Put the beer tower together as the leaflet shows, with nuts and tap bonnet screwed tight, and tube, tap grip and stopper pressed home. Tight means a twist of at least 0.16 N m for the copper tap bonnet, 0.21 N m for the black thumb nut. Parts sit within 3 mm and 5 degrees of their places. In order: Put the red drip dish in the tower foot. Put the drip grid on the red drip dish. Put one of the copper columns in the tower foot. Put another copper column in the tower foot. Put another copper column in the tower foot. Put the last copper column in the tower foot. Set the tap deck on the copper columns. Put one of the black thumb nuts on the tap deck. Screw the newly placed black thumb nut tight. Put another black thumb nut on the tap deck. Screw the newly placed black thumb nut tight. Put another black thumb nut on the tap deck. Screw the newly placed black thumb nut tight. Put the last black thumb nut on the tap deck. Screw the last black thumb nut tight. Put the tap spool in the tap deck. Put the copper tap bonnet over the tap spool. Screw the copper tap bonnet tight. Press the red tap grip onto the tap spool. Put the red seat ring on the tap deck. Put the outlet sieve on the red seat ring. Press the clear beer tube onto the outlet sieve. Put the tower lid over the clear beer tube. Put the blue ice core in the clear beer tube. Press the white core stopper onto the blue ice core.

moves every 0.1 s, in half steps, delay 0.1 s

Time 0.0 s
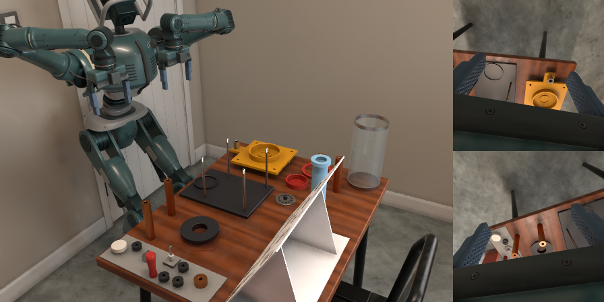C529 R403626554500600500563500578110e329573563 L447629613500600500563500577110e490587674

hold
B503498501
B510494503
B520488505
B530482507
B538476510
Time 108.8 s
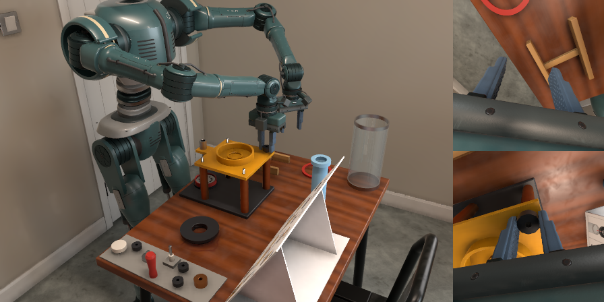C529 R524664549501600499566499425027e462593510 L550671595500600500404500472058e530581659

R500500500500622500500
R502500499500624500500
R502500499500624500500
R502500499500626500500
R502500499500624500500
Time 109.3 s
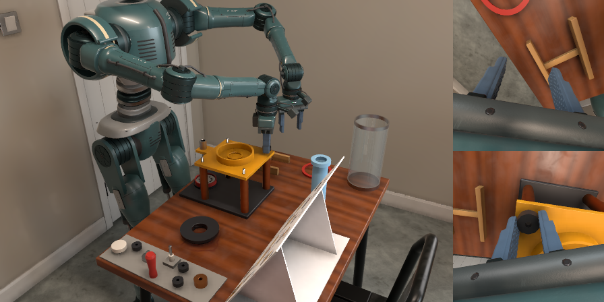C529 R524664549501600500461500408027e462594511 L550670595500600500404500472058e530581659

R502500499499624498500
R502500499499624498500
R501500497500624500500
R501500497500624500500e499500498
R501500497500624500500
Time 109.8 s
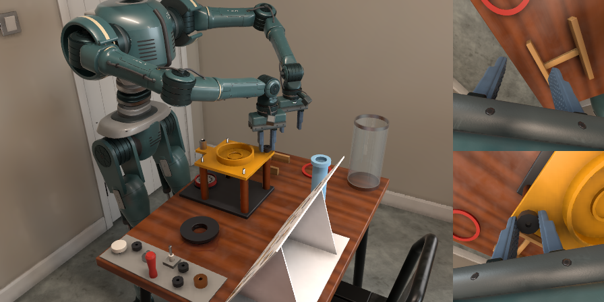C529 R525664550501600500401501483027e462596510 L550671595500600500404500472058e530581659

R499500498500624500500
R499500498500616500500
R499500498500574500500
hold
hold
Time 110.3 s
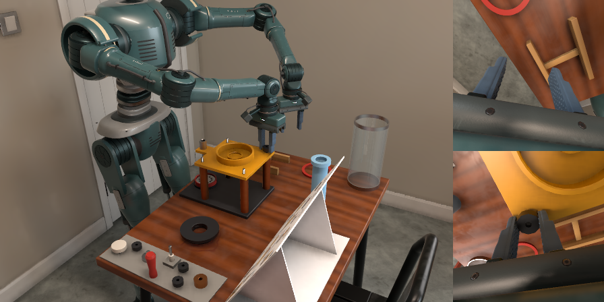C529 R525664550501600500425501566027e461596510 L550671595500600500404500472058e530581659

hold
R499500498500500500512
hold
hold
hold
R501500502500472500500
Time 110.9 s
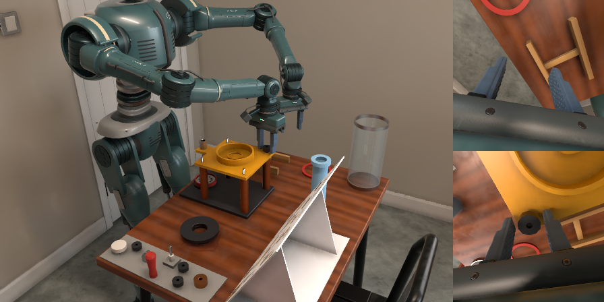C529 R525664549501600500425501566039e461596510 L550670595500600500404500472058e530581659

R501500502500424500500
R500500500500390500500
R500500500500378500500
R500500500500376500500
R500500500500376500500
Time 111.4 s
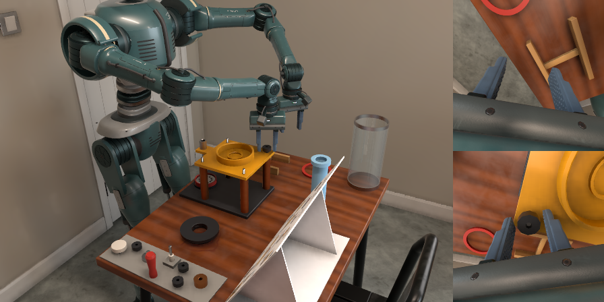C529 R525665549501600500402501482039e462595510 L550671595500600500404500472058e530581659

R500500500500378500500
R500500500499378498500
R500500500499376498500
R500500500500376500500
R500500500501376502500
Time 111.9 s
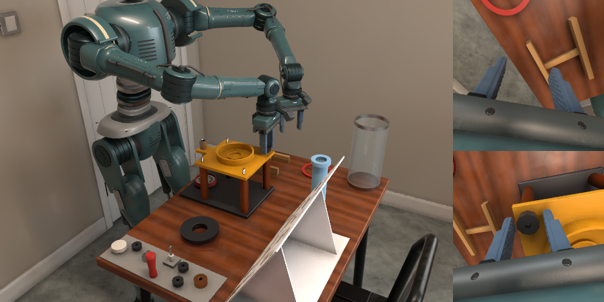C529 R525665549501600499474500404039e462593510 L550671595500600500404500472058e530581659

R500500500500378500500
R500500500500378500500
R500500500500376500500
R500500500500376500500
R500500500500378500500
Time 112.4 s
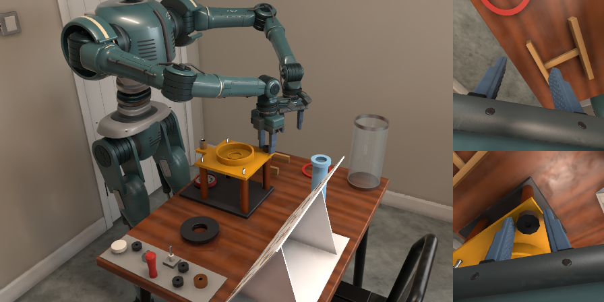C529 R525665549501600499575499434039e463592510 L550671595500600500404500472058e530581659

R500500500500376500500
R500500500500376500500
R500500500500376500500
R500500500500376500500
R500500500500376500500
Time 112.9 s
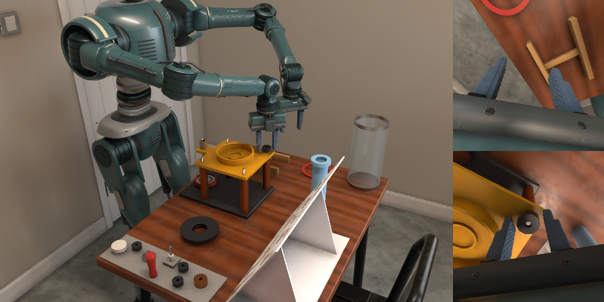C529 R525665549501600499592499539039e463591510 L550671595500600500404500472058e530581659

R500500500500376500500
R500500500500376500500
R500500500500376500500
R500500500500406500486
R502500499500450500500
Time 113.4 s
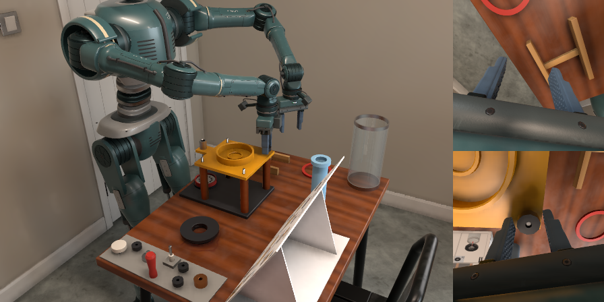C529 R524665549501600500512500599039e463591510 L550671595500600500404500472058e530581659

hold
R500500500
R500500500498528501500
R500500500498574501500
R500500500500610500496
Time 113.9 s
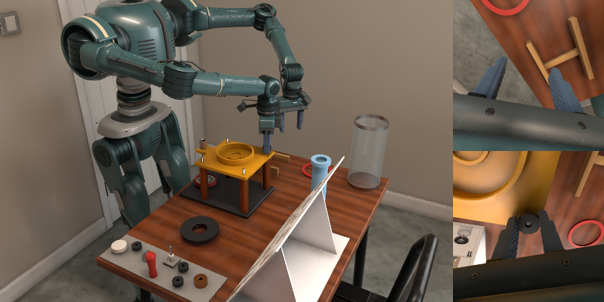C529 R525665549501600499529500596028e463591511 L550671595500600500404500472058e530581659

R500500500500622500500
R500500500500624500500
R500500500500624500500
R500500500500622500500
R500500500500624500500
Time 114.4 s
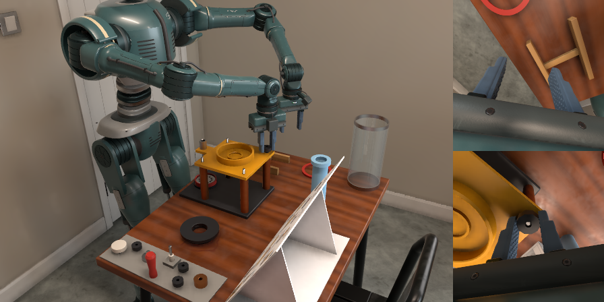C529 R525665549501600499596499527028e463591511 L550671595500600500404500472058e530581659

R500500500500624500500
R500500500500624500500
R500500500500624500500
R500500500500624500500
R500500500500624500500
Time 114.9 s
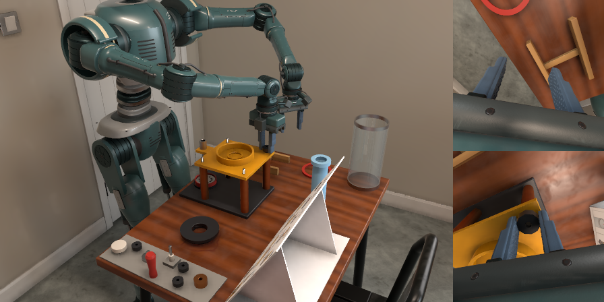C529 R524665549501600500558499418028e462593510 L550671595500600500404500472058e530581659

R502500499500624500500
R502500499500624500500
R502500499500624500500
R502500499500624500500
R501500497500624500500
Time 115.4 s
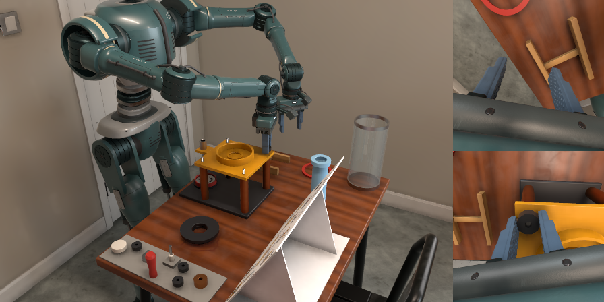C529 R524665549501600500451500413028e462594510 L550670595500600500404500472058e530581659

R501500497500624500500
R501500497500626500500
R501500497498624501500
R501500497498624501500
R499500498500624500500
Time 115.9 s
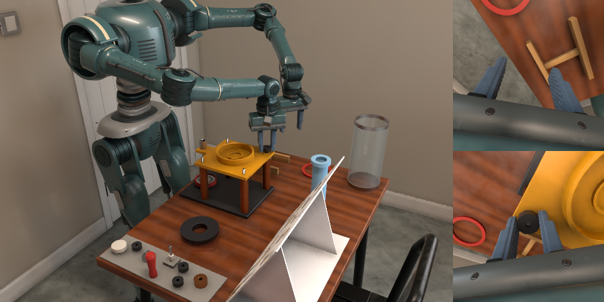C529 R525665550501600500400501494028e462596510 L550671595500600500404500472058e530581659

R499500498500624500500
R499500498500598500500
R499500498498550501500 L500500500
hold
hold
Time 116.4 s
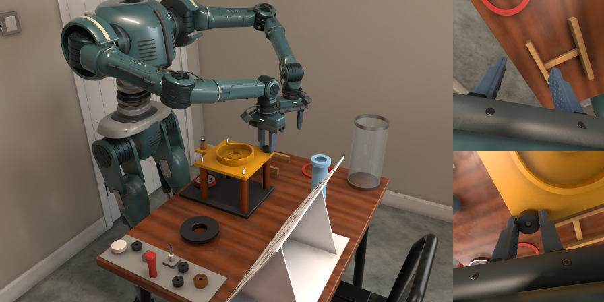C529 R525665550501600500425501566028e461597510 L550671595500600500404500472058e530581659

R499500498500500500511
hold
hold
hold
hold
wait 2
